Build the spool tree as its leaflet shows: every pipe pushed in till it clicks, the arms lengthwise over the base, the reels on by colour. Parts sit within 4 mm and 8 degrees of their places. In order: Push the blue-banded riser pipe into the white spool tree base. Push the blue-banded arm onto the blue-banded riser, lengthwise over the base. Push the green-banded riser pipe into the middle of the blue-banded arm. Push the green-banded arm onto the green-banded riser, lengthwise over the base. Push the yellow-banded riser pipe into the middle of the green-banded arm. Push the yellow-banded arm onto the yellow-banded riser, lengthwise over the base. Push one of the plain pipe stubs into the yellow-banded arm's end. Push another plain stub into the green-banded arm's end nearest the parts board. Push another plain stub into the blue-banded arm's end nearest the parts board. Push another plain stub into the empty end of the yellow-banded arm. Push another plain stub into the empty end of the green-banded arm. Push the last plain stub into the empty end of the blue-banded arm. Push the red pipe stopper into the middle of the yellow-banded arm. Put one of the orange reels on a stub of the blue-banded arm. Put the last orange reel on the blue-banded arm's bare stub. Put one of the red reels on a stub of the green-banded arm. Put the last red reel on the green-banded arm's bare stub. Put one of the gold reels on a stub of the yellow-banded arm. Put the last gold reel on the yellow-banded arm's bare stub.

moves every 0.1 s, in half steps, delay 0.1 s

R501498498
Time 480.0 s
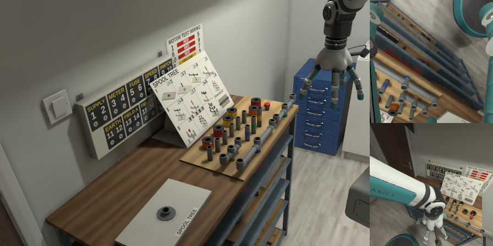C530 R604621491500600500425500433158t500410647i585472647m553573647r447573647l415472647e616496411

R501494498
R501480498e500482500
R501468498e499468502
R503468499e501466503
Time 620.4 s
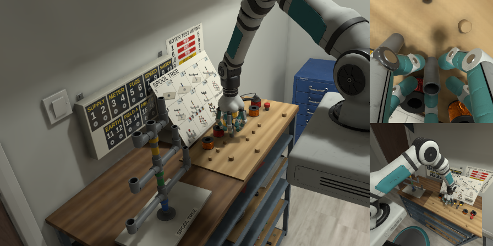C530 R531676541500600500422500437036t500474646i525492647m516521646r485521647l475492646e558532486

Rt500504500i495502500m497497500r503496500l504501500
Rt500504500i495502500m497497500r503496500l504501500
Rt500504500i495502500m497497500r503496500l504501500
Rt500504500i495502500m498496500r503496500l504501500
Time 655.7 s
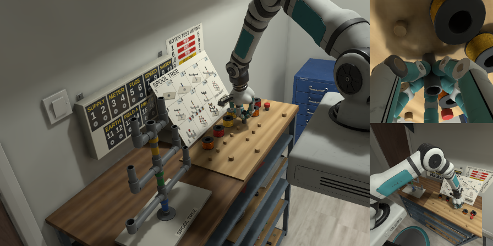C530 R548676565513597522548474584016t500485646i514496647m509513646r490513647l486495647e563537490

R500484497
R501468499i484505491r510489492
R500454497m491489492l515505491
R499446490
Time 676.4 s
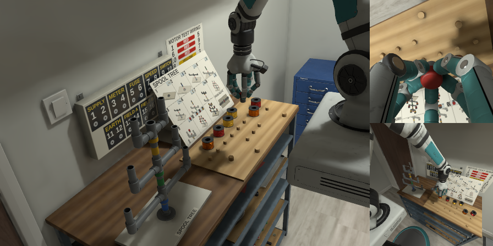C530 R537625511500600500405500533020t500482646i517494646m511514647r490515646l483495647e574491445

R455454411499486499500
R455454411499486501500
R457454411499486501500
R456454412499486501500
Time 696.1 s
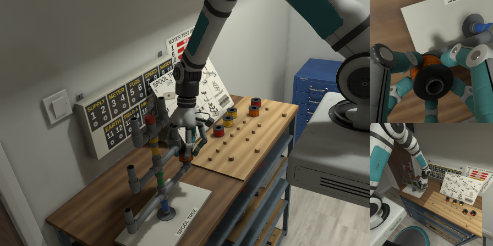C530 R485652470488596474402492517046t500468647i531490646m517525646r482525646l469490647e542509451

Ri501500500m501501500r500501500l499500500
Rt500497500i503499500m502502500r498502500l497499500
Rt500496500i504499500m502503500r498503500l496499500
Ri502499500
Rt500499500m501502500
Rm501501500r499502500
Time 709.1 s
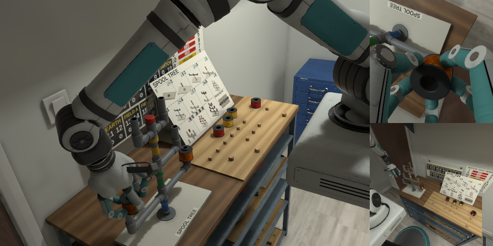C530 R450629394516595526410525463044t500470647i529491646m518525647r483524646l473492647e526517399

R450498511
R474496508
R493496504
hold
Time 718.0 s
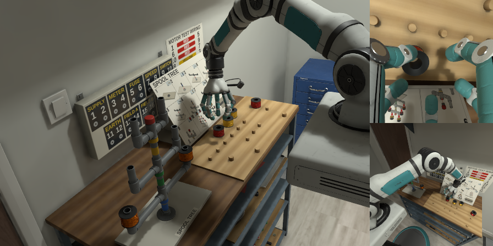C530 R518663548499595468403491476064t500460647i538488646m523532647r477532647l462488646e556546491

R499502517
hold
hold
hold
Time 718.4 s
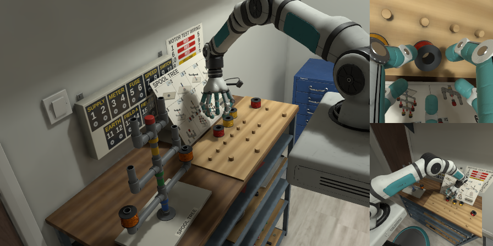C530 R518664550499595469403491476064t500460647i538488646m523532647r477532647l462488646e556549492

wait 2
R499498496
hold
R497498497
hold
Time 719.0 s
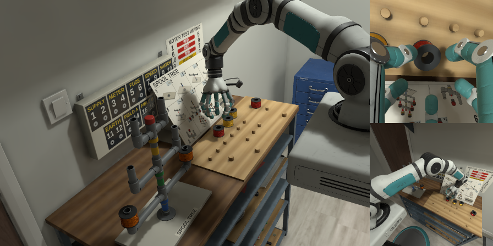C530 R518664550499595469403491476064t500460647i538488646m523532647r477532647l462488646e556548492

hold
hold
R503506494
R503518492
R502534487
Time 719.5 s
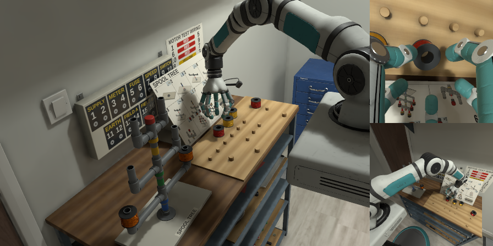C530 R518665549499595469403491476064t500460647i538488646m523532647r477532647l462488646e555549492

R500546486
R500552489
R502550493
R502538496
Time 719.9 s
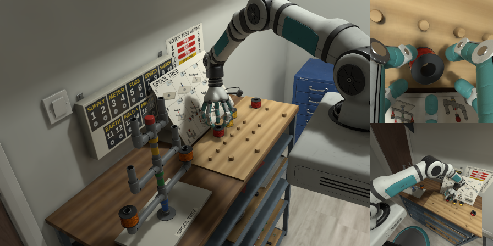C530 R518676547499595469403491476064t500460647i538488646m523532647r477532647l462488646e554556493

R502526496
hold
R501500499
R501498499
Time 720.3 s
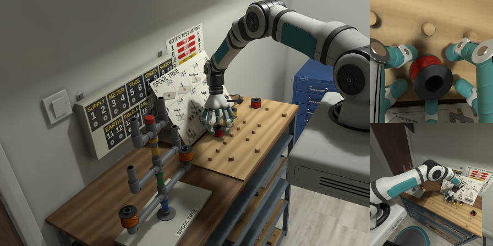C530 R518681547499595469403491476064t500460647i538488646m523532647r477532647l462488646e554558494

hold
Rt500503500i499500500m499499500r501499500l501501500
Rt500506500i496501500m497496500r503496500l504502500
hold
Rt500506500i496501500m497496500r503496500l504501500
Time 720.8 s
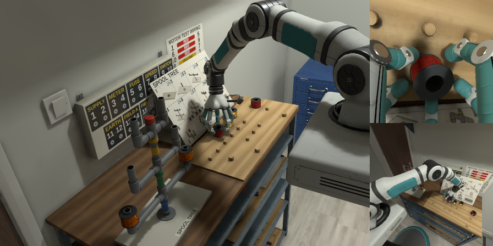C530 R518681547499595469403491476056t500465647i535489646m521529647r479530647l465489646e554559494

Rt500506500i496501500m497496500r503496500l504501500
Rt500506500i496501500m497496500r503496500l504501500
Rt500506500i496501500m497496500r503496500l504501500
Rt500500499i496502500m497496500r503496500l504501500
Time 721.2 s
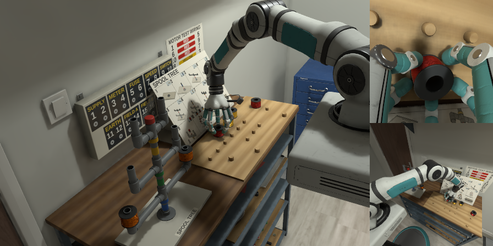C530 R518681547499595469403491476046t500470647i530490647m518525647r482525647l470490647e554559494

Ri496502500m500499500r500499500l504501500
Rt500503499i499500500m499498499r501498499l501500500
Rt500508498i494502498m495494497r504494497l506502498
Rt500512496i489504495m491489494r508489495l511504495
R500496497t500514495i485505493m490486493r510486493l515505493
R500484497t500513495
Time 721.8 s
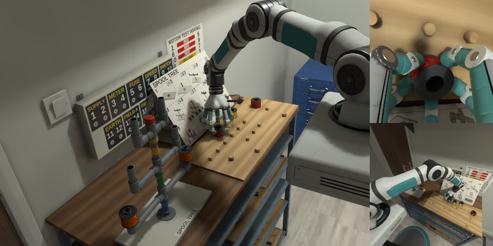C530 R518681547499595469403491476043t500472647i529491646m517525646r482525647l471491646e554558494

R500468497i486503494
R500450497499502501500
R499438490499504501500
R491426476500506500500
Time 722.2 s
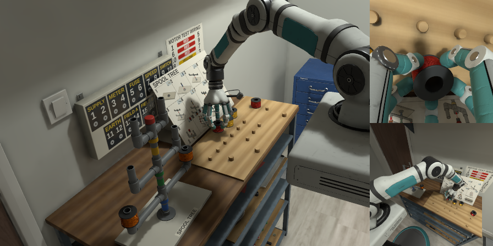C530 R518671546498595469403490477043t500472647i528491646m517524646r482524646l472491646e555551492

R482418454500508500500
R475420436500510500500
R470426424500512500500
R467430418499512499500
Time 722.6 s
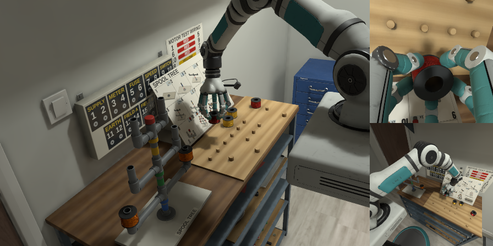C530 R511653531495595470401490486043t500472647i528491646m517524646r482524646l472491646e554531483

R467432418499514499500
R467432418500516500500l513506494
R467432418499516501500
R467432418497516500500
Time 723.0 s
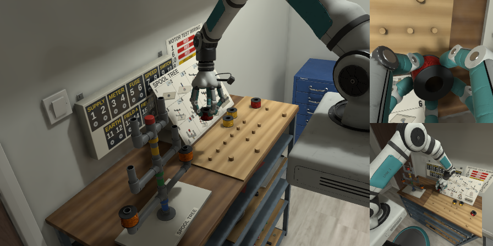C530 R504640516492595471401490496043t500472647i528491646m517524646r482525646l472491646e554515470

R468432420497516500500
R467432421499514501500
R468434420500514500500
R468434420499514499500
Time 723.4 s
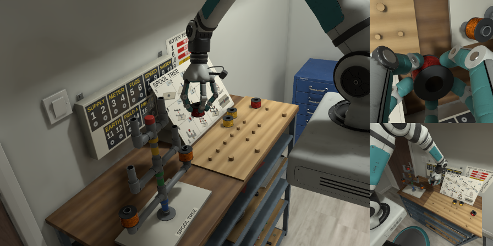C530 R497626498489595472401490508043t500472647i528491646m517524646r483525646l472491646e557503456

R468432420497514500500
R467432421499514501500
R467434421499512501500
R471438426499510501500
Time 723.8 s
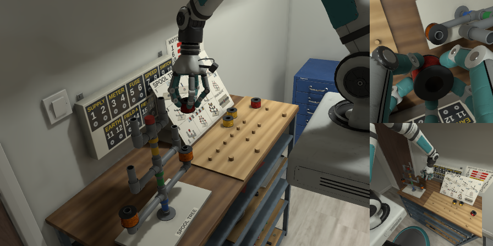C530 R489612480486595473402490518043t500472647i528491646m517524646r483525646l472491646e561494442

R475446436499508501500
R482458454
R490472471499502499500
R496486487
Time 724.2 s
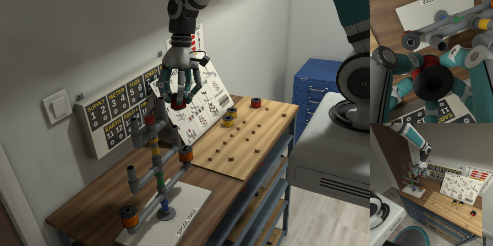C530 R484603469485595473403491522043t500472647i528491646m517524646r483525646l472491646e565491435

hold
hold
hold
hold
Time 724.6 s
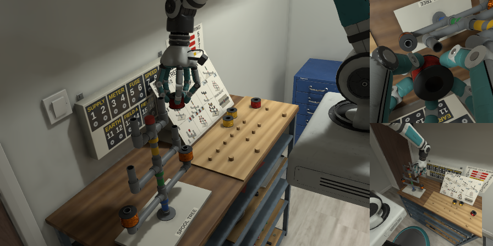C530 R484603469485595473403491522043t500472647i528491646m517524646r483525646l472491646e565491435

R506498500
R507498502
R506496503
Ri486502495m492486494
hold
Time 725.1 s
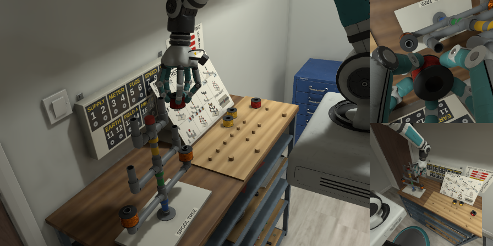C530 R484603469485595473403491522043t500472647i528491646m517524646r483525646l472491646e565491435

hold
R500504492
R495512483503500500500
R488520470504500496500
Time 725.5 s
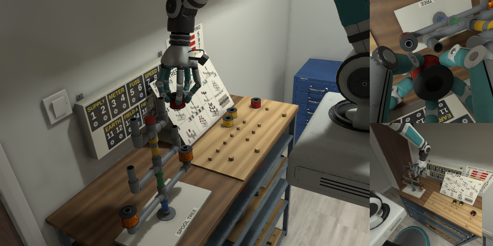C530 R484604468485595473403491522043t500472647i528490646m518524647r483525646l472491646e564491434

R484526463506500495500
R488532467i486504494
R494532479
R499528490500500500500
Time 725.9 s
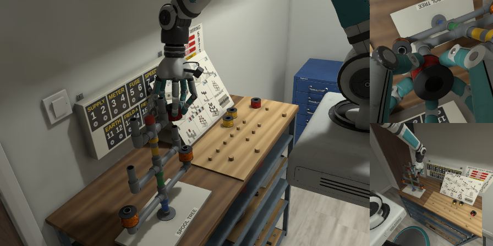C530 R481611461488596476403493522043t500472647i528490646m518524647r483525646l472491646e560492434

R503522497
R503516500
R503512500
R504506502
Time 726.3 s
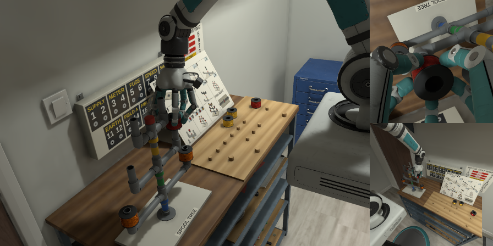C530 R480616460488596476403493522043t500472647i528490646m518524647r483525646l472491646e558493435

hold
hold
hold
R503510500
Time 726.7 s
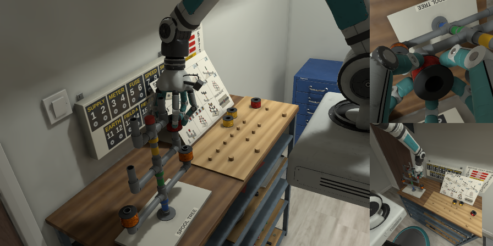C530 R480617460488596476403493522043t500472647i528490646m518524647r483525646l472491646e558494435

R503524500
R503534500
R503534500
R504524502
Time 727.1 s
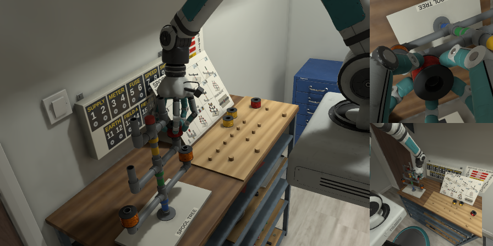C530 R480624460488596476403493522043t500472647i528490646m518524647r483525646l472491646e554496437

R504512502
R504504502m491488494r508486493
hold
hold
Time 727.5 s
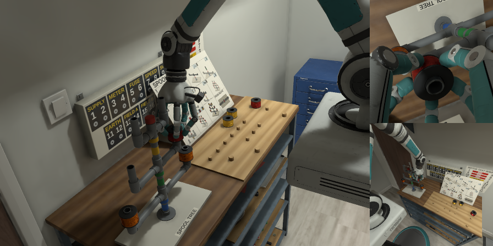C530 R480625461488596476403493522043t500472647i528491646m517524647r483524646l472491646e553496437

R503500500t500509496i489503495m493490495r506489495l510504495
Rt500503499i496501499m498497499r502496499l504501499
Rt500499500i501500500m501500500r500501500l499500500
Rm501501500
